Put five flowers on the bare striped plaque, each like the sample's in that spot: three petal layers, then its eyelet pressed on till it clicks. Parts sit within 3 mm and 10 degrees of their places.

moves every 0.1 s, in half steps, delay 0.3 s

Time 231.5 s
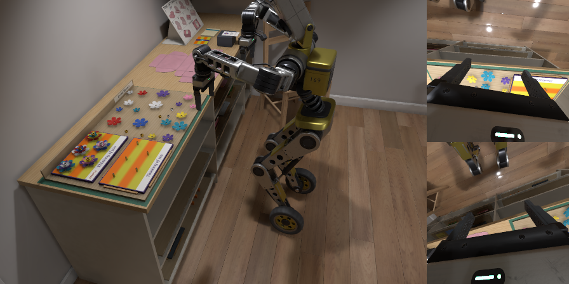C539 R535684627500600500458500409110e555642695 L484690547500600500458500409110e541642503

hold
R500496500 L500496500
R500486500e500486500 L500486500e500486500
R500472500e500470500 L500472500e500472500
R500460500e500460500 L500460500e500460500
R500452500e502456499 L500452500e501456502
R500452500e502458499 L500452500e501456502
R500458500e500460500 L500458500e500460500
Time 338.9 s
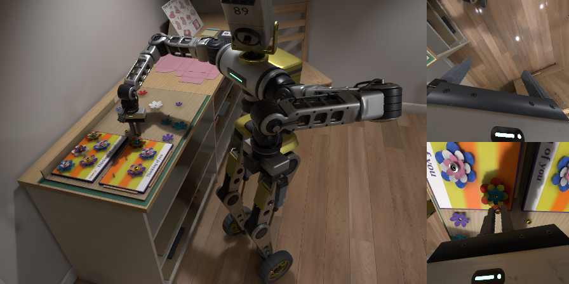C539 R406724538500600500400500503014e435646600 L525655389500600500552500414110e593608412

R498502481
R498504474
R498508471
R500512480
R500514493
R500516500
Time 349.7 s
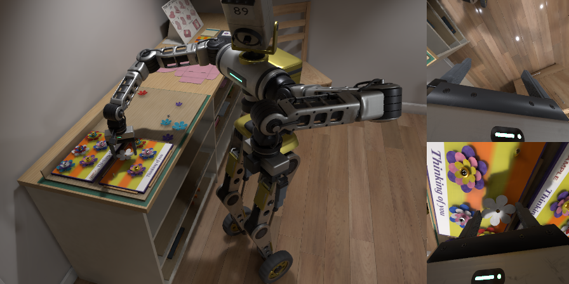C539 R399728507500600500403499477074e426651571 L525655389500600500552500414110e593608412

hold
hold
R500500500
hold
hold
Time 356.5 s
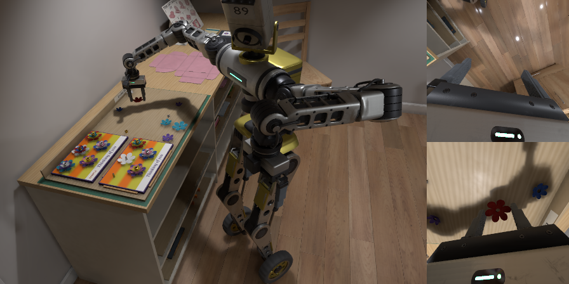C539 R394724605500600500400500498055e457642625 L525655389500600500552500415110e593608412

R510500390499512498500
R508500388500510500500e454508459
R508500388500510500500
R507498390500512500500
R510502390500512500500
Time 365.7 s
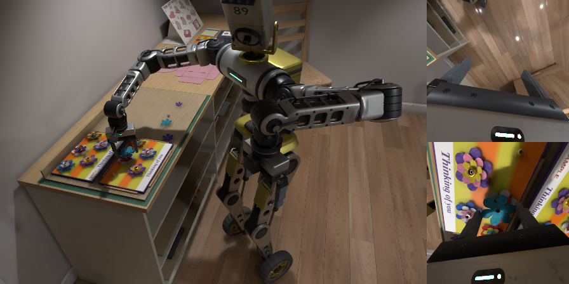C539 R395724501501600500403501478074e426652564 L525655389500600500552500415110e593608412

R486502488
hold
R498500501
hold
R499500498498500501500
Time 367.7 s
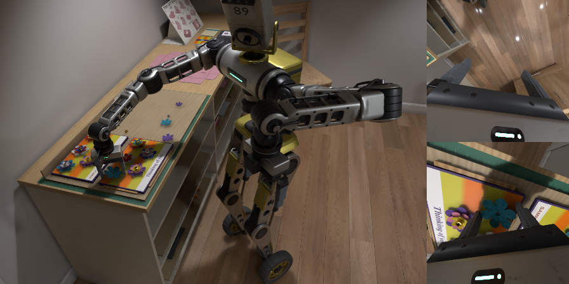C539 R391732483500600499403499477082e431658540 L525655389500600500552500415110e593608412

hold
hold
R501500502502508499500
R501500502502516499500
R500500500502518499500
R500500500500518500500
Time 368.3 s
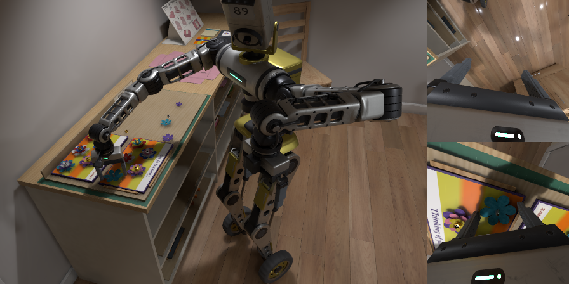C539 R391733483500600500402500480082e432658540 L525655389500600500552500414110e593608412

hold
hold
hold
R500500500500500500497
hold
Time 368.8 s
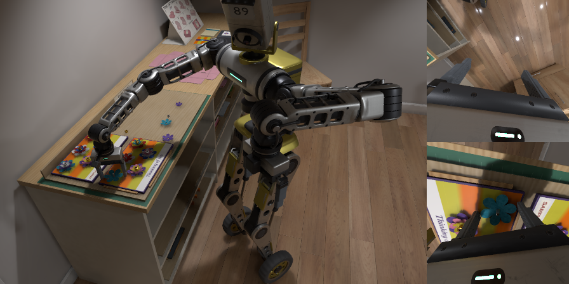C539 R391733483500600500400500491082e432658539 L525655389500600500552500415110e593608412

hold
R500500500500500500496
hold
R500500500500500500497
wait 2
R500500500500496500500
R500500500500488500500
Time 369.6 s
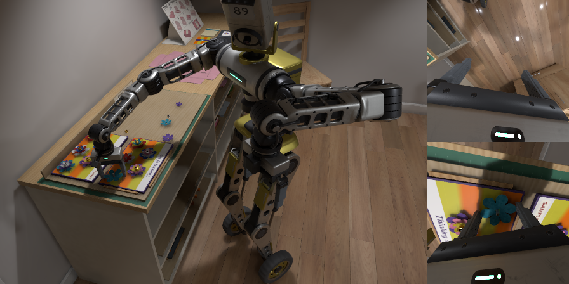C539 R391733483500600500400500491075e432658539 L525655389500600500552500415110e593608412

R500500500500482500500
R500500500500482500500
R500500500500486500500
R500500500500492500500
hold
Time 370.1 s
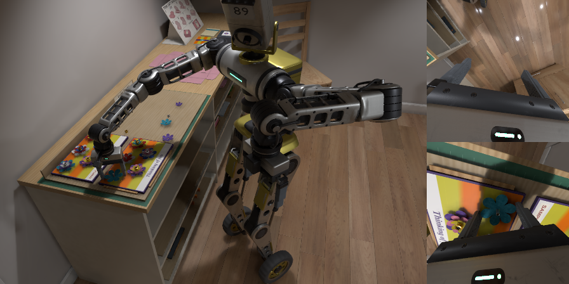C539 R391733483500600500402500479075e432658539 L525655389500600500552500414110e593608412

hold
R500500500500500500507
hold
hold
hold
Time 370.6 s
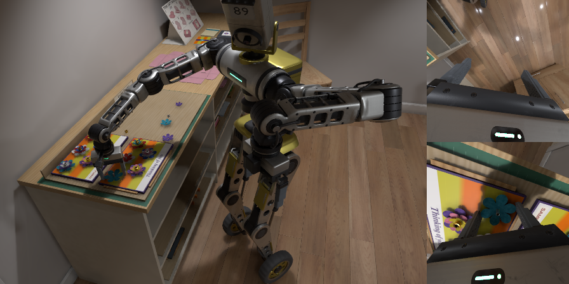C539 R391733483500600500403500477082e432658539 L525655389500600500552500415110e593608412

hold
R500486500502500499500
R500472500
R504460505500502500500
R512456516500506500500
R529464538500512500500
R546478561500518500500
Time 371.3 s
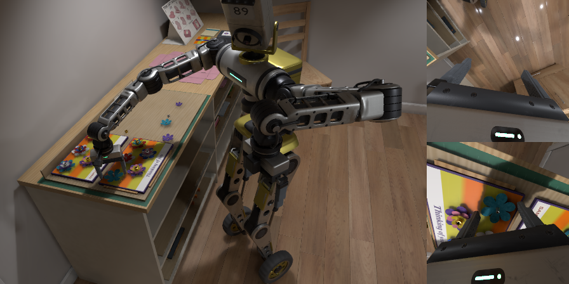C539 R391729483500600501403501477082e430656541 L525655389500600500552500415110e593608412

R556494578499522498500
R561502584499524498490
R565506586502526499500
R565506586502526499488
R565508586500526497500
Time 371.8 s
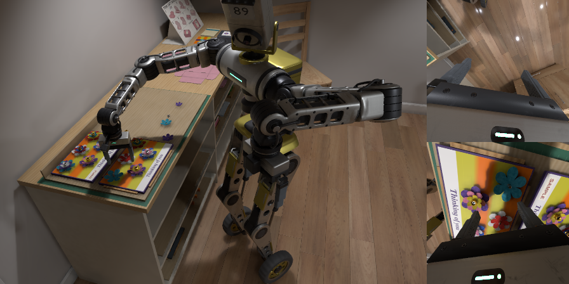C539 R402722497500600500400500492082e426652567 L525655389500600500552500414110e593608412

R565508586500526497500
R564506585500526500500
R565506583500526500500
R564508582502526499500
R560512580502524499500
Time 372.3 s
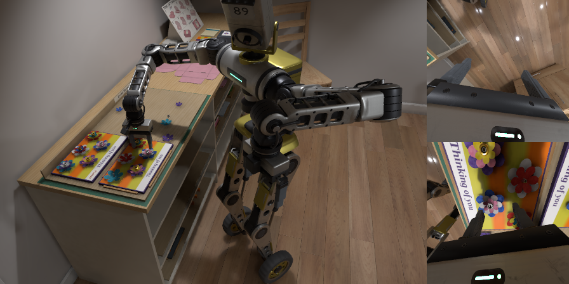C539 R420723521500600500401500516062e432651592 L525655389500600500552500415110e593608412

R553520570502520499500
R545528559500516497500
R528530537499512498500
R512526516
R504514505
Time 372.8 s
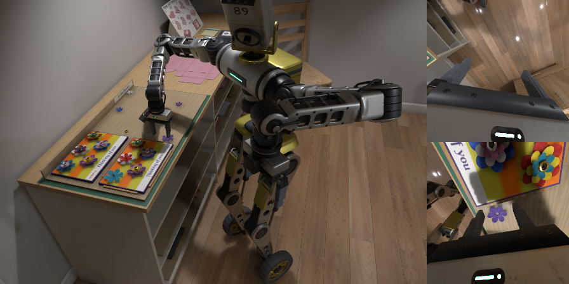C539 R436727542500600500407500537062e443649611 L525655389500600500552500415110e593608412

hold
R498500501
Re496494495
hold
hold
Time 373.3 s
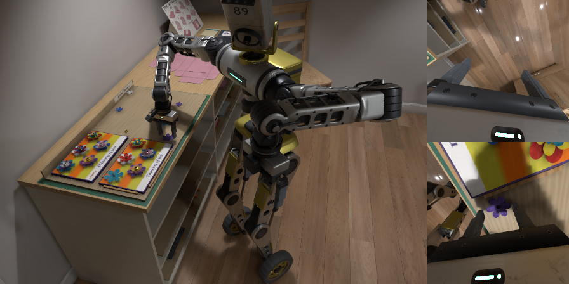C539 R439731545501600500409501541062e444650613 L525655389500600500552500415110e593608412

R500508500
R499516498501500502500
R499520498
R500516497
R502510499
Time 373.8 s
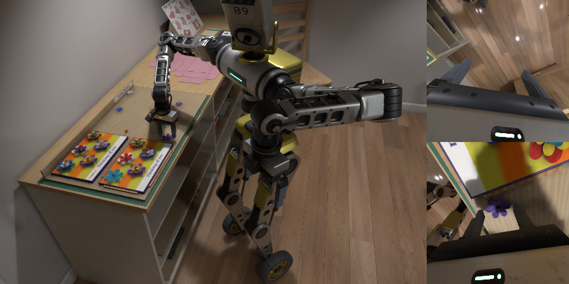C539 R438733545500600500409500541062e443650612 L525655389500600500552500415110e593608412

hold
hold
R500500500500500500497
hold
hold
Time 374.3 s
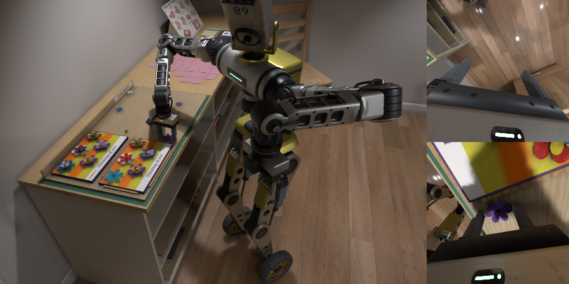C539 R438736545500600500409500541062e443651611 L525655389500600500552500414110e593608412

R500500500500500500497
hold
R500500500500500500497
hold
hold
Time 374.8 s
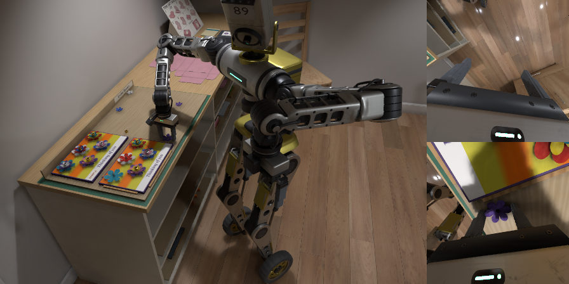C539 R438736545500600500409500541056e443651611 L525655389500600500552500414110e593608412

hold
R498494501
R498486501
R499470498
R494456492
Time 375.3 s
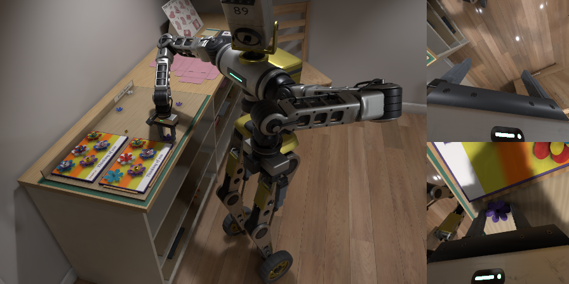C539 R438735545500600500409500541053e443651611 L525655389500600500552500414110e593608412

R478454471500498500500
R461462452500496500500
R444478432500496500500
R435490421500494500500
R432498416500494500500e455504417
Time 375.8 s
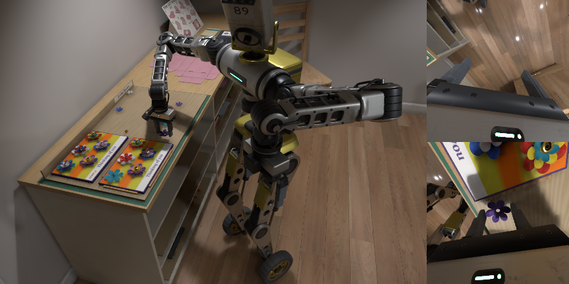C539 R434725539500600500408500539053e441649608 L525655389500600500552500415110e593608412

R431500415500494500500
R431500415500494500500
R431500415498494501500
R429500416498494501500
R430500417
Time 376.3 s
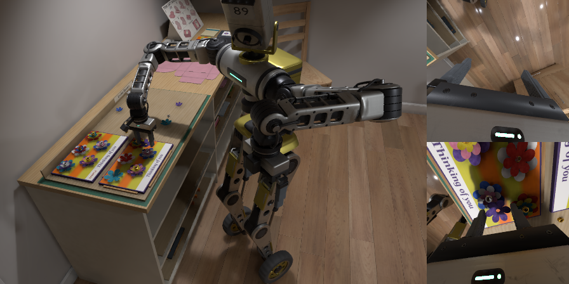C539 R413724514501600500406501534053e429651585 L525655389500600500552500414110e593608412

R434500422501496502500
R443500431500494503500
R457500450
R473500470498498501500
R486500488
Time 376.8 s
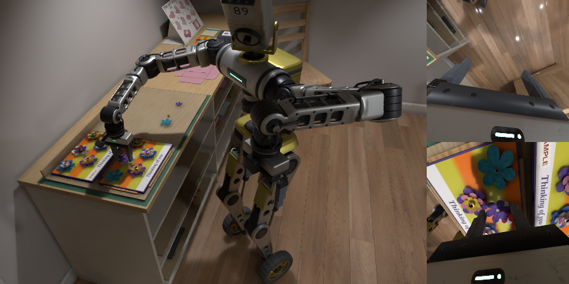C539 R397724495501600501405501530053e427653559 L525655389500600500552500415110e593608412

hold
hold
hold
hold
R496500488
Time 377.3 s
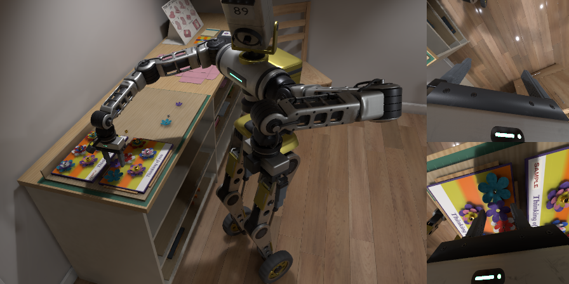C539 R393724491500600500404500529053e427654553 L525655389500600500552500414110e593608412

R494500475501500502500
R491502464
R488506461
R492512473
R497518490
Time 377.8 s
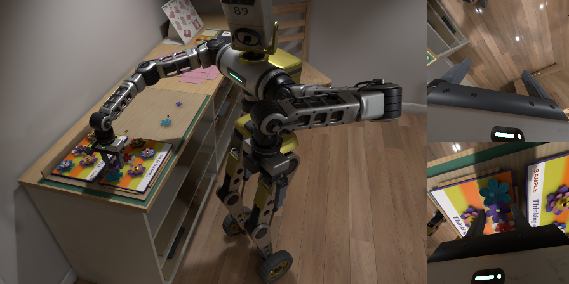C539 R392724485500600500404500529053e428654547 L525655389500600500552500415110e593608412

R497520500
R498520501
R500520500
R500518500500500500508
R500510500
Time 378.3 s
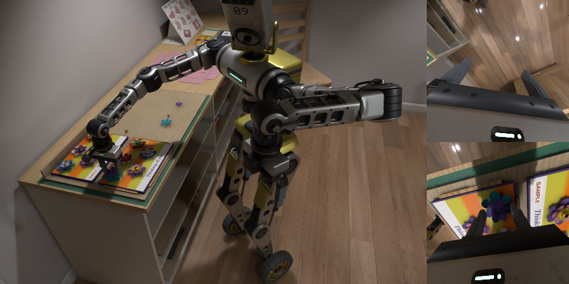C539 R391729483500600500404500529053e431657541 L525655389500600500552500414110e593608412

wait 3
R500500500
hold
hold
R500488500
R500474500
R500456500
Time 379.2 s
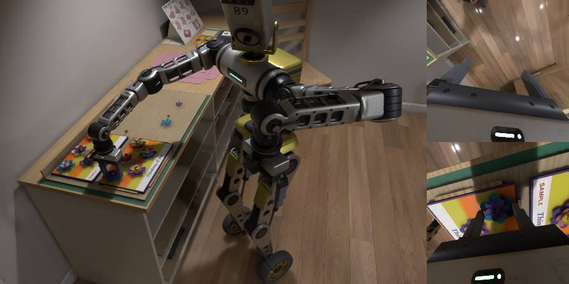C539 R391731483500600500404500529061e431658540 L525655389500600500552500415110e593608412

R502444499
R500450500
R500466500
R500484500
hold
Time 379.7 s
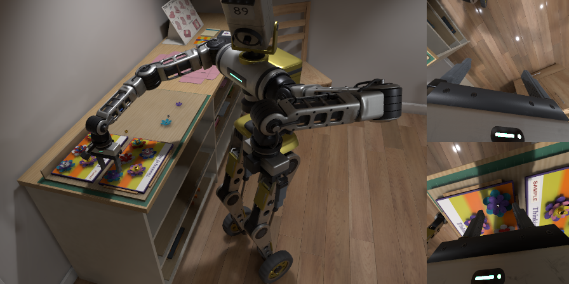C539 R391721483499600500404499529061e429652543 L525655389500600500552500414110e593608412

hold
B500500501
B501500506
B504500516
B508500529
R500500497 L502502499 B512500541
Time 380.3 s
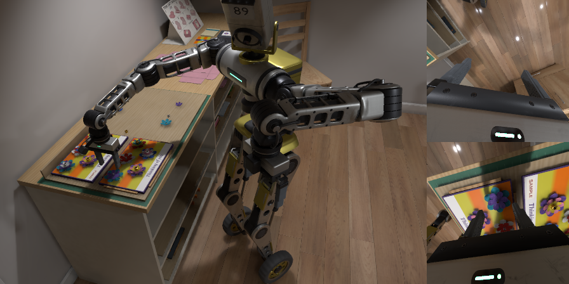C539 R391718482500600500404500528061e429651542 L526655389500600500552500415110e594608412

B515501551
R500500497 L502500499 B517501559
B519501566
B521501571
R502500499 B522502574
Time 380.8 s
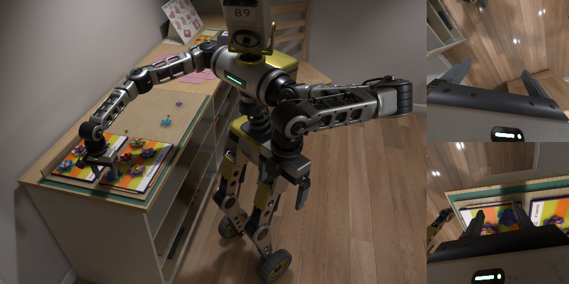C539 R394718454500600500401500512061e422651520 L543655385500600500566500425110e606608419

B522502576
R502500499 L503500500 B521502576
B520501574
B520501569
B518501563
